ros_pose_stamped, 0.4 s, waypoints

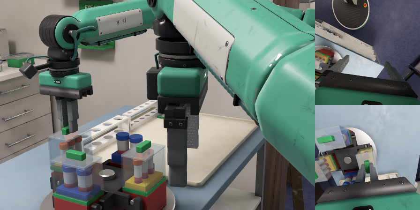R 689 -18 1038, -1 0 -100, 96 -29 -1, 13. L 379 328 1133, 0 0 -100, 0 100 0, 110. Base. Camera 306 843 1354, 20 -94 -28, -98 -20 -2
right_pose: {position: {x: 0.6885, y: -0.0184, z: 1.0383}, orientation: {x: -0.804, y: -0.595, z: 0.003, w: 0.002}}
right_gripper: {position: 0.0132}
left_pose: {position: {x: 0.3786, y: 0.3284, z: 1.1327}, orientation: {x: 0.000, y: -1.000, z: 0.000, w: 0.001}}
left_gripper: {position: 0.1100}
base: {forward: 0.0000, left: 0.0000, turn_left: 0.000}

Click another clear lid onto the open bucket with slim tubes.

right_pose: {position: {x: 0.6873, y: -0.0187, z: 1.0187}, orientation: {x: -0.806, y: -0.591, z: 0.005, w: -0.002}}
right_gripper: {position: 0.0002}
left_pose: {position: {x: 0.3789, y: 0.3277, z: 1.1328}, orientation: {x: 0.000, y: -1.000, z: -0.001, w: 0.000}}
base: {forward: -0.0005, left: 0.0003, turn_left: 0.000}
